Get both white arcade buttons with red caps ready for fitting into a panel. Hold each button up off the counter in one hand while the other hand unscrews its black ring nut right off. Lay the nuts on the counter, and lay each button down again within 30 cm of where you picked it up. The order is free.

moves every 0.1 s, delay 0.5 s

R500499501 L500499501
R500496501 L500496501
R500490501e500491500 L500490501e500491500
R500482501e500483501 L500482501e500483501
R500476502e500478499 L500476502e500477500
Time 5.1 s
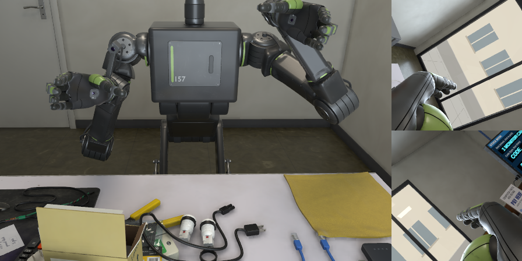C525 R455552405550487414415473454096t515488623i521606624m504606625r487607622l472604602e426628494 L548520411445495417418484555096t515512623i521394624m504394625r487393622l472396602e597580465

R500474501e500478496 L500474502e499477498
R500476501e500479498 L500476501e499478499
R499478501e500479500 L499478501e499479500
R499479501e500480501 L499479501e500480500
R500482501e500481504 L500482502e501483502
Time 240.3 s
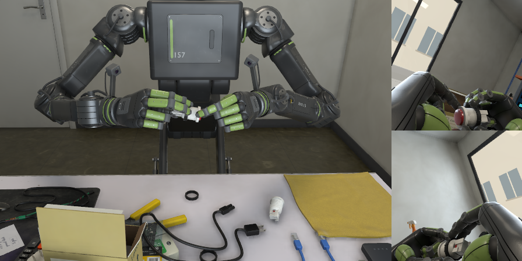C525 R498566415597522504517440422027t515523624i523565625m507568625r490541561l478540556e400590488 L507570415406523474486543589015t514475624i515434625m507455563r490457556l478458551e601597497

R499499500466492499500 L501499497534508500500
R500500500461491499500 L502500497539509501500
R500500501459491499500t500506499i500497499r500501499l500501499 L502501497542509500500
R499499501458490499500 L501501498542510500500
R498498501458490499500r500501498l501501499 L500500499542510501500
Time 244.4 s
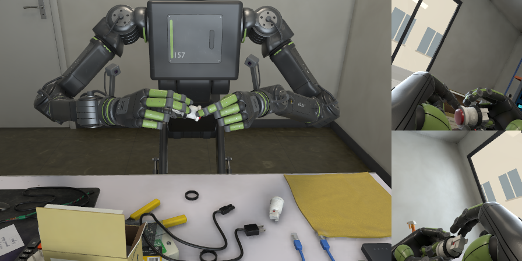C525 R498566415597522503516440422036t515521625i524572626m507573625r490541566l478539560e400590488 L507569415406522474485543589015t516475624i515434625m507455563r490457556l478458551e600597497

Rt500506499i499496499m500499499
Rt501509499i499495499r500500498l501500498
Rt501508499r500500497
Rt501506499l501500497
Rr500500497
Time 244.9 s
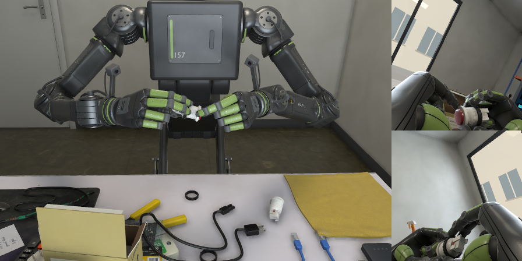C525 R498566415597522503516440422029t515523625i524568626m507567626r490541566l478539560e400590488 L507569415406522474485543589015t515475624i515434625m507455563r490457556l478458551e600597497

Rr500501498l500501498
hold
R499499501499500500500 L500499501501500500500
R498498501497499500500 L500499501503501501500
R499498501488497500500 L501499500512503501500
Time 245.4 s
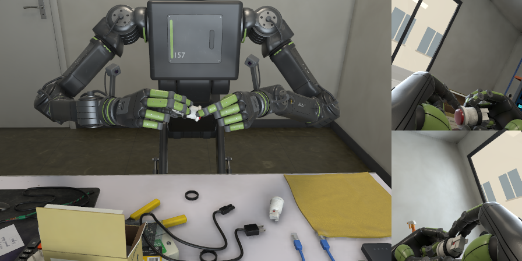C525 R498566415597522503516440422028t515524625i524567626m507568625r490541562l479540556e400590488 L507569415406522474485543589015t515475624i515434625m507455563r490457556l478458551e600597497

R499499501476495500500r500500499l500500499 L501499498523505500500t501475492
R500500500467493499500m500498500 L502499497533508500500
R500500500461491499500t500506499 L502501497540509500500
R500499501459490499500t500507498 L502501497542509500500
R499499502458490499500r499501499l500500499 L502501497542509500500
R499499502458490499500 L501501498542510500500
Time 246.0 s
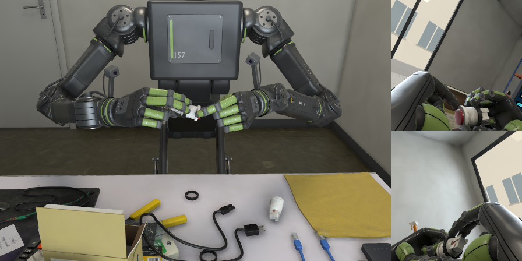C525 R497566416597523503519430431028t515524625i524567626m507568625r490541561l479540555e407596488 L507569415405523480488530594015t515475624i515434625m507455563r490457556l478458551e604591493

R498498501458490499500 L500501498542510500500
R498498501458490499500 L500501498542510500500
R499499501459490499500 L500501499541510501500
R499499501463491499500 L501501500538509501500
R499499502468492500500 L501501501532508500500
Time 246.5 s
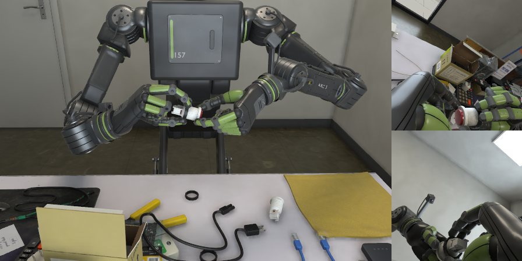C525 R497567415597523503523403501028t514524624i524567626m507568626r490542560l478540554e425597477 L507570414404522515504458590015t514475624i515434625m507455563r490457556l478458551e606573478

R499499502480495500500 L500500501519505500500
hold
R499499502499500501500t502507499m499497498
L501499502500500499500
hold
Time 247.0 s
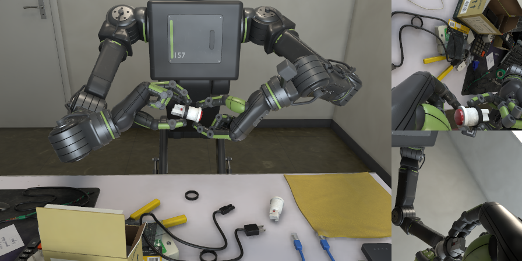C525 R497567415598521503513430570027t515525624i524567626m507568626r490542559l478540554e432584463 L507570414409497541518408535015t514475624i515434625m507455563r490457556l478458551e594568466

L501500500500500500500
hold
Rt500505499m500498500 L500499501
R499498501501500500500t500502500i500499500m500499500 L500499501499500500500
R500499501503501500500t500499500i500501500m500501500 L501499501497499500500
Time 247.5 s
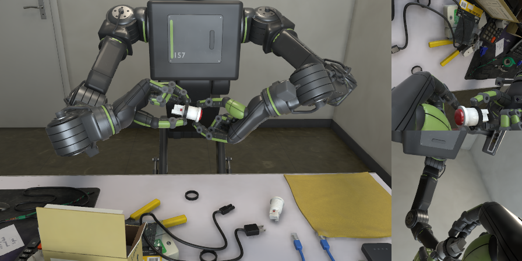C525 R497567415597522503511439578027t515525624i524567626m506568625r490542559l478540554e433583462 L507570415410493543519405524015t514475624i515434625m507455563r490457556l478458551e593567465

R500499501509502500500t500497500i500503500m500503500 L501498501491498500500
R500499502517504501500t500495500i500505500m500505500e500513509 L501498501483496500500
R501499502532508501500t500494500i500508500m500506500r500500502l500500502 L500497502467492499500
R502499502547511501500t500497499l500500503 L500496503453489499500
R500498502553512501500i500503499 L501495505447488499500t504475492
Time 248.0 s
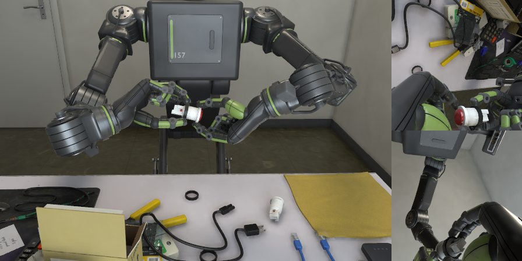C525 R497567415597522504511438578028t515524625i524567626m506568625r490542559l478540554e433583462 L507570414410493543519405525015t514475624i515434625m507455563r490457556l478458551e593567466

R499498502553513501500r500500502 L500495505446488499500
R500499501550512501500t500500501l500500502 L499495505449489500500
R500499501547511500500m501501500r500500502 L499496506453490500500
R500499501544511500500r500500502e463495522 L499497506456490500500
R501499501543511501500 L499498505457490500500
